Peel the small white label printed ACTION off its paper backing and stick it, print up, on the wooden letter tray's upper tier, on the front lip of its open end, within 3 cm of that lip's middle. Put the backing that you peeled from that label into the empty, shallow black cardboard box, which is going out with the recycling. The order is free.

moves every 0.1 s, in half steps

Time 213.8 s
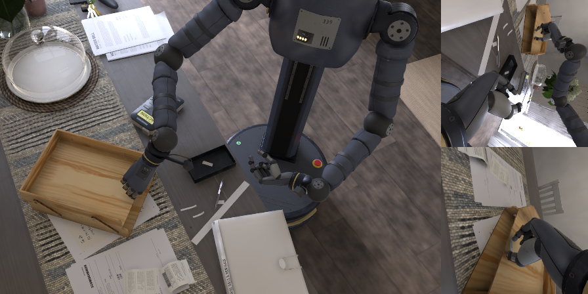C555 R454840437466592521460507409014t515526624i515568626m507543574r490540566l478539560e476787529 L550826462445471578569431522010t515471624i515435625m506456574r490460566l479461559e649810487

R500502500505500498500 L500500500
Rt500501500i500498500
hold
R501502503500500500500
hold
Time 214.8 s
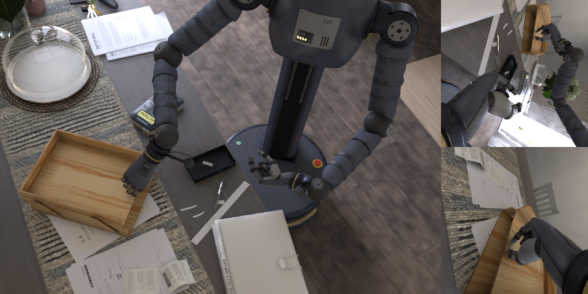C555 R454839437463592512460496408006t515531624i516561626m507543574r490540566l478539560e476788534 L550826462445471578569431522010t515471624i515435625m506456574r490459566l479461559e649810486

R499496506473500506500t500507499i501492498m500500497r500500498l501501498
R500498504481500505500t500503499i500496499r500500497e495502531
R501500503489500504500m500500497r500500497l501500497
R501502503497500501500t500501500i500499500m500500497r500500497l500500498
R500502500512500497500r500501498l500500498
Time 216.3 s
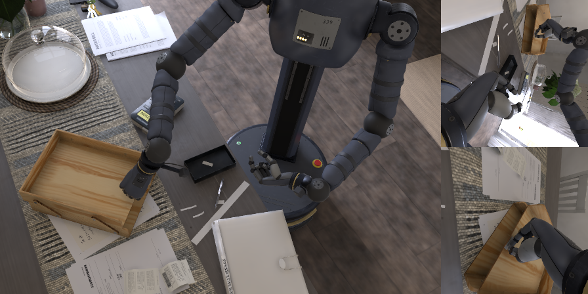C555 R454840437473585544462533414000t516539623i517552624m507545566r490542559l478541554e479784517 L550826462445471578569431522010t515471624i515435625m506456574r490459566l479461559e649810486

Ri500498499r500500498l500501499
R500500500t499498501i499506501m500499505r500499504l500499503
R500496500i499508502
R500490500i499508502r500499504
R500484500495500502500i499507502m500500502r500500502l500500502
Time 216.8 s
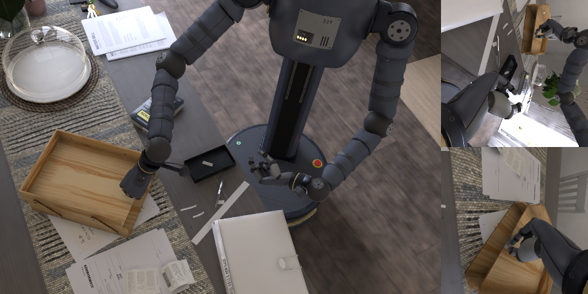C555 R454839437473585544462533414000t515537624i516555625m507543570r490541562l478540556e479783517 L550826462445471578569431522010t515471624i515435625m506456574r490459566l479461559e649810486

R500482500487502505500i499501500m500500502r500500502
R500486504480502511500i500498500m499500502r500500502l501500502
R500492504474504515500m499500502r500500502
R502496505469504517500m500500502l501500502
R504498506467504516500m500500502r500499501
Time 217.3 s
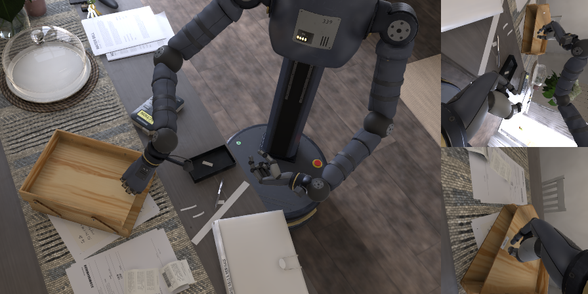C555 R454836437466589530458514410000t515537624i516557626m506543573r490541565l479540558e476786526 L550826462445471578569431522010t515471624i515435625m506456574r490460566l479461559e649810486

R504500506467504516500r500499501
R502502505466504518500l500499501
R502502505468504519500
R502502505469504517500
R503504503469504517500
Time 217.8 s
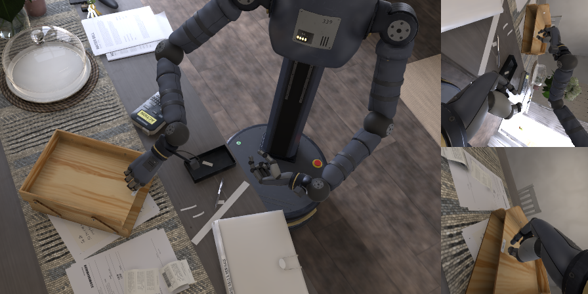C555 R454836438451587502455476414000t515537624i516557626m506543574r490540566l479539560e477791538 L550826462445471578569431522010t515471624i515435625m506456574r490459566l479461559e649810486

R503504503469504517500
R503504503469502517500
R502504505471502516500e513516521
R502504505477504512500
R502502501483502510500
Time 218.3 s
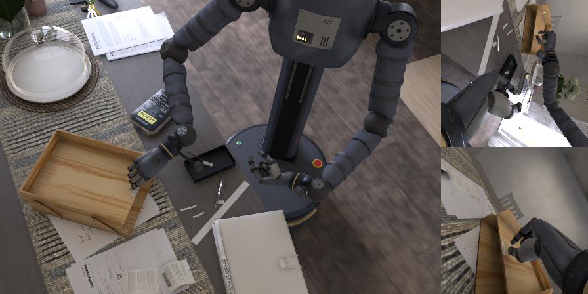C555 R454837438440578482458450424000t515537624i516557626m506543574r490540566l479539560e481796544 L550826462445471578569431522010t515471624i515435625m506456574r490459566l479461559e649810486

R502502501489500506500
hold
hold
hold
Rt508503500i500502500m500500502
Rt532515494i498532501m499504521r500497508l500500502
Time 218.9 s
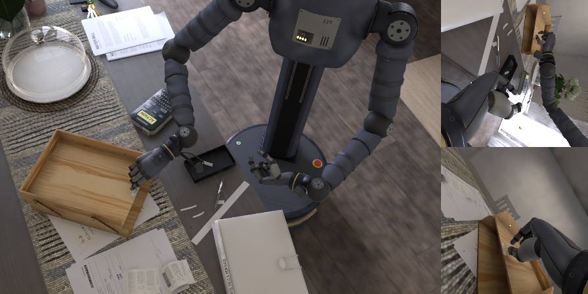C555 R454837438437575477459444428000t517538624i516558626m506543575r490540566l479539560e482797545 L550826462445471578569431522010t515471624i515435625m506456574r490459566l479461559e649810486

Rt546531481i501561491m497539549r497515541l499503521
Rt539545466i506572476m498592536r493563552l490530543
Rt513549458i507550474m499598504r493597524l482568532
Rt492537468i509525480m501562481r496581493l483578500
Rt493517484i507509491l487550482
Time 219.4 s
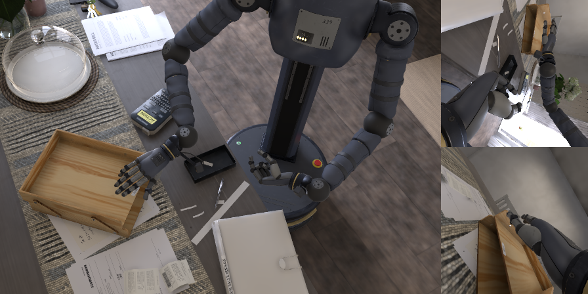C555 R454837438437575478459444428030t564597579i522639602m504644611r483629611l462603601e482797545 L550826462445471578569431522010t515471624i515435625m506456574r490459566l479461559e649810486

Rt495504497i502498502m500501499l496518486
Rt498490508i493471522m499474514r501487508l498500499
Rt491476513i491439529m500422510r503441515l504471516
Rt481463510i494423519m502408477r506409485l514432507
Rt470457498i498442504m503434452r506425452l518428477
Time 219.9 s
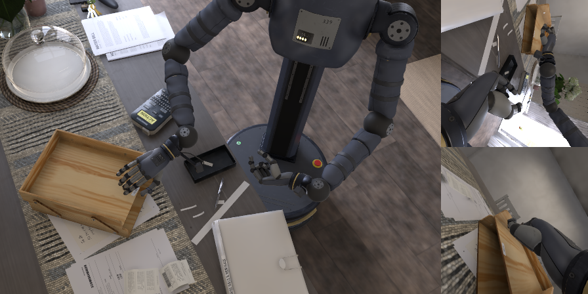C555 R454837438437575478459444428000t548579588i517583629m504569616r486574616l465584604e482797545 L550826462445471578569431522010t515471624i515435625m506456574r490459566l479461559e649810486

Rt474466494m502475463r504467450l512454460
Rt483480493i500490498r501495474l507488469
Rt492492498i500497499m500499494l503498489
Rt497498498i500497499l501500494
R500506500t498499498
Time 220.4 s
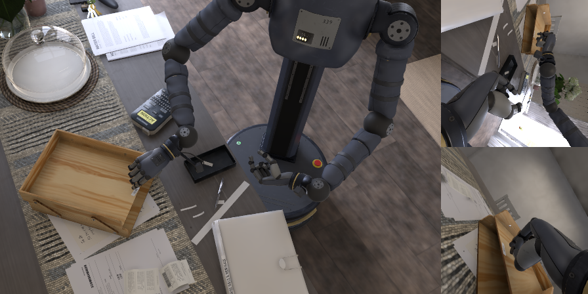C555 R454837438437575478459444428000t522545582i517550625m506544576r490540566l477538563e482797545 L550826462445471578569431522010t515471624i515435625m506456574r490459566l479461559e649810486

R502514501i500499500
R504514502i500499500
R504510502
hold
R500502500
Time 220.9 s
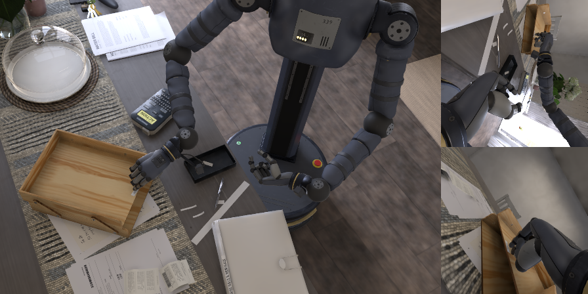C555 R455839438437575478459444428000t521544580i517548625m506544575r490540566l478539560e483798545 L550826462445471578569431522010t515471624i515435625m506456574r490459566l479461559e649810486

R500502500
R500504500
R500504500
R500504500
hold
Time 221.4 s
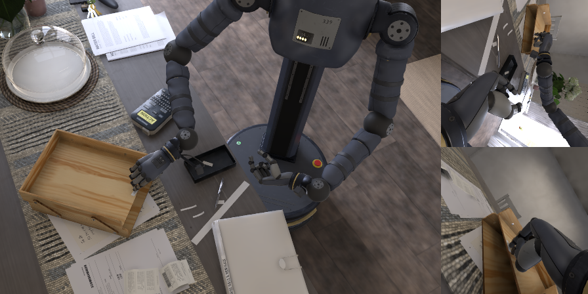C555 R455840438437575478459444428000t521544580i517548625m506544575r490540566l478539560e483798545 L550826462445471578569431522010t515471624i515435625m506456574r490459566l479461559e649810486

R500502500
R500504500
hold
R500504500
R499504502
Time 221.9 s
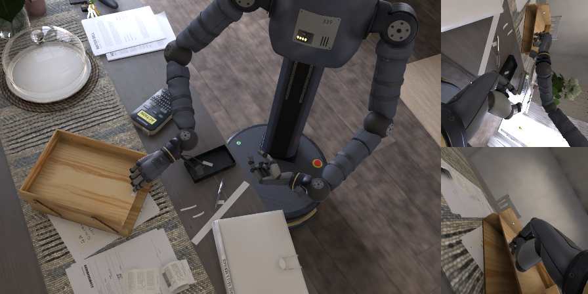C555 R455841438437574478459444428000t521544580i517548625m506544575r490540566l478539560e483798545 L550826462445471578569431522010t515471624i515435625m506456574r490460566l479461559e649810486

hold
hold
R500502500
R500504500
hold
R498506499i500498499
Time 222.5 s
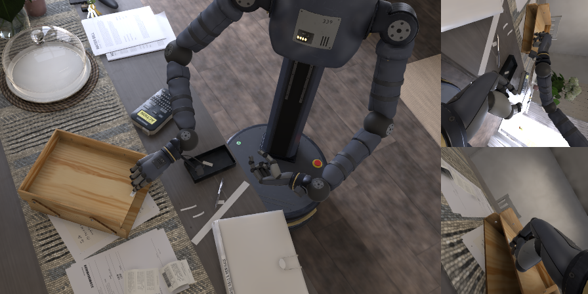C555 R455841439437574477459444428000t521544580i517550625m506544575r490540566l478539560e484798545 L550826462445471578569431522010t515471624i515435625m506456574r490459566l479461559e649810486

Ri501497499
R498508499
Ri500499500
Ri500498499
Ri500496499
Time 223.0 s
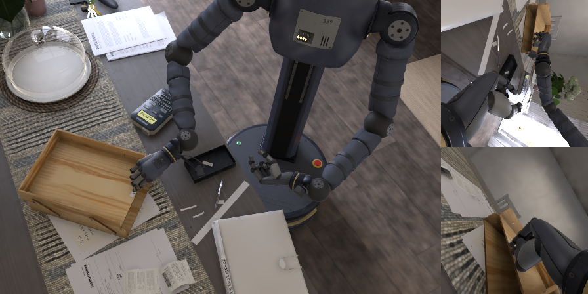C555 R455841438437574477459444428000t521544580i517550625m506544575r490540566l478539560e484798545 L550826462445471578569431522010t515471624i515435625m506456574r490459566l479461559e649810486

R498508499
hold
R500510500i501495498
hold
Ri501495498
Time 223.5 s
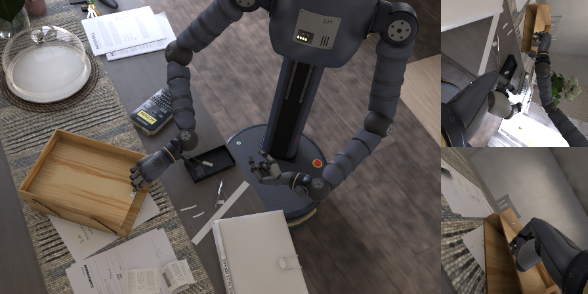C555 R455841438437574477459443428000t521544580i517550625m506544575r490540566l478539560e484798545 L550826462445471578569431522010t515471624i515435625m506456574r490459566l479461559e649810486

Ri501494498
hold
Ri501493498
R498502499500500500500i501495498
R498498499i501493497
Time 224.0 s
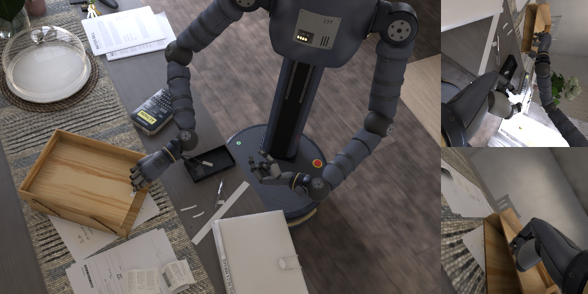C555 R455841438437574477459443428000t521544580i517549625m506544575r490540566l478539560e484798545 L550826462445471578569431522010t515471624i515435625m506456574r490460566l479461559e649810486

R500496500i501496498
R507484503503500499500i501495498
R515470505i500498499
R512472503i500502501
R506486501i499505502
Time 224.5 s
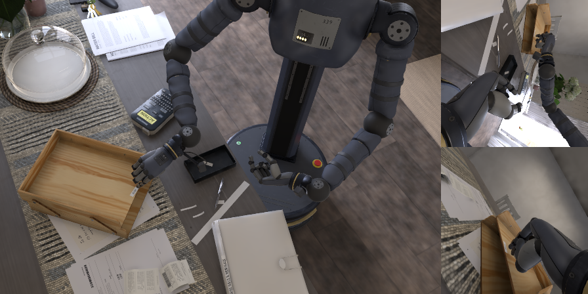C555 R457837439437575478459444428000t520543581i518544623m506544575r490540566l478539560e483798546 L550826462445471578569431522010t515471624i515435625m506456574r490459566l479461559e649810486

hold
hold
R514484508493496501500
R533464519485490504500
R550448531480486506500
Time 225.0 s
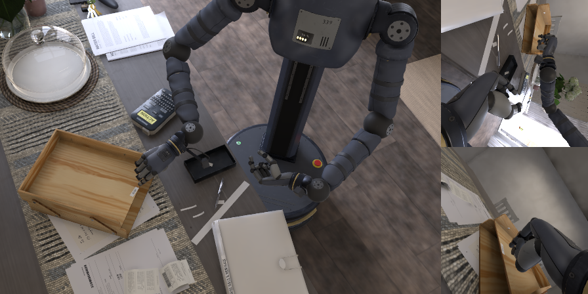C555 R459834440437573474461441429000t521544580i517548625m506544575r490540566l478539560e482797550 L550826462445471578569431522010t515471624i515435625m506456574r490459566l479461559e649810486

R559436535475482507500e483482554
R565432537474480508500e481478553
R563434536474480508500
R551448529480484506500
R535464520485490504500
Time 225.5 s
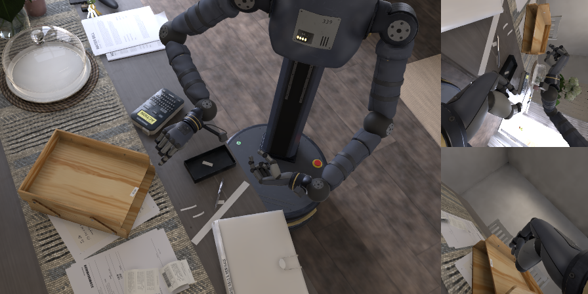C555 R476815449439560447478424439000t521544580i517548625m506544575r490540566l478539560e478792563 L550826462445471578569431522010t515471624i515435625m506456574r490459566l479461559e649810486

R518482508493494501500
hold
hold
hold
hold
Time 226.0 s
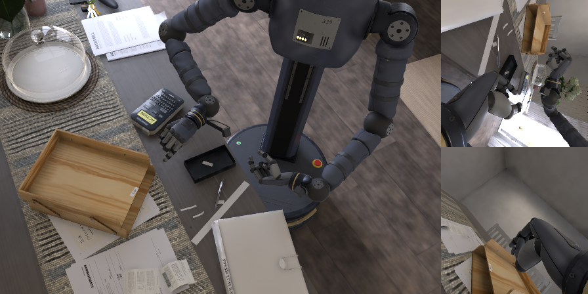C555 R478813450441558444480422441000t521544580i517548625m506544575r490540566l478539560e478792564 L550826462445471578569431522010t515471624i515435625m506456574r490459566l479461559e649810486

hold
hold
hold
hold
hold
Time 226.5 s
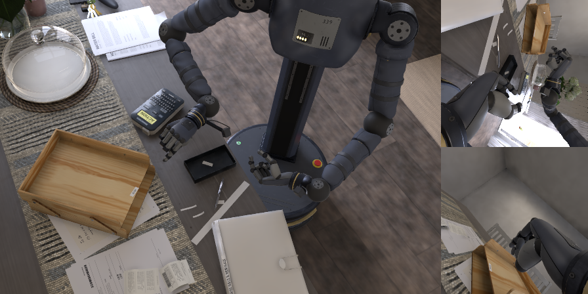C555 R478813450441558444480422441000t521544580i517548625m506544575r490540566l478539560e478792564 L550826462445471578569431522010t515471624i515435625m506456574r490459566l479461559e649810486

done
